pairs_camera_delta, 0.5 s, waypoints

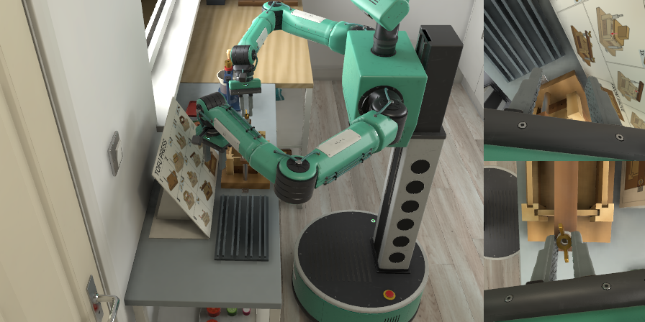R 18 -175 1910, 6 95 29, -99 10 -10, 17. L -85 1 1660, 1 77 63, -77 -40 49, 52. Base. Camera 1219, -1 -78 -63

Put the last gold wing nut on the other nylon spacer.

R: position x=+3 y=+4 z=+3 rotation rx=+0.5 ry=+23.8 rz=+19.3 grip=-7 | L: position x=+0 y=+0 z=+0 | base forward=+0 left=+0 turn_left=+0.0
